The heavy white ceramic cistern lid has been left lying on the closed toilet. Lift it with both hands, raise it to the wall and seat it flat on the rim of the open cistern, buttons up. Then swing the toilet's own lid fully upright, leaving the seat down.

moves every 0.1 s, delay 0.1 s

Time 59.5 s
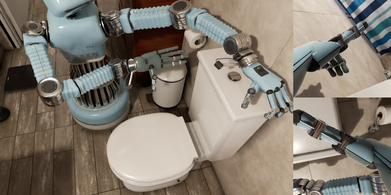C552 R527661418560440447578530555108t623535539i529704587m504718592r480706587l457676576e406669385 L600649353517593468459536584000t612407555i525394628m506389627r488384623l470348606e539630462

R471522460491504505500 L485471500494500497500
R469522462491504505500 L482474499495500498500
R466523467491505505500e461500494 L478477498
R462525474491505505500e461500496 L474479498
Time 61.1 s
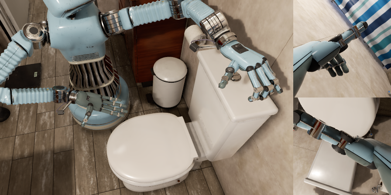C552 R457704395569436467570571509108t623535539i529704587m504718591r480706587l457676576e337670390 L577625351521589460461545580000t612407555i525394628m506389627r488384623l470348606e538624470

R455527505492503505500e470501523
R458530505491503505500e475503521
R462534504492504504500e483508517
R470540503493503503500e493515511
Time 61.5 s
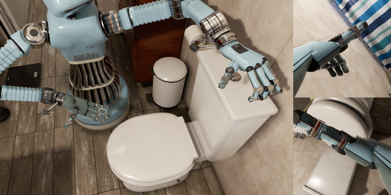C552 R437716397573437471564576496108t623535539i529704587m504718591r480706587l457676576e324671399 L577625351521589460461545580000t612407555i525394628m506389627r488384623l470348606e538624470

R482546501494502503500e504525505
R493549499495502503500e512532502
R502550498496503503500e518537501
R508544497497502503500
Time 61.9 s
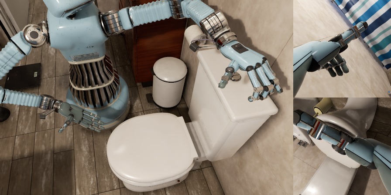C552 R429736398574438475561578486108t623535539i529704587m504718591r480706587l457676576e324681402 L577625351521589460461545580000t612407555i525394628m506389627r488384623l470348606e538624470

R513530496498501502500
R513516496
R507506498
hold
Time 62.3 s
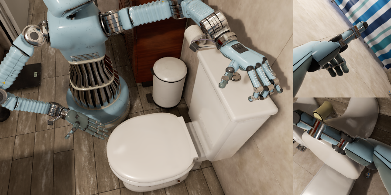C552 R433750396575438476559578482108t623535539i529704587m504718591r480706587l457676576e332693403 L577625351521589460461546580000t612407555i525394628m506389627r488384623l470348606e538624470

R500499500
hold
R500500500
Rm501495508 L500499501
Rm501492512
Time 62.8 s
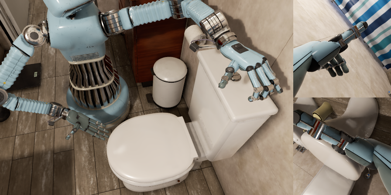C552 R434751396575439475558579482108t623535539i529704587m504718591r480706587l457676576e332693403 L577625351521589460461546580000t612407555i525394628m506389627r488384623l470348606e538624470

hold
Rm500495506
Rm500496504
Rm500497503
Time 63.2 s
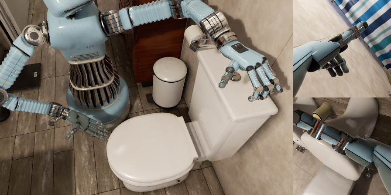C552 R434751396575439475558579482108t623535539i529704587m505710603r480706587l457676576e332693403 L577625351521589460461546580000t612407555i525394628m506389627r488384623l470348606e538624470

Rm500496503
Rm500496503
Rm500496503
Rm500497503
hold
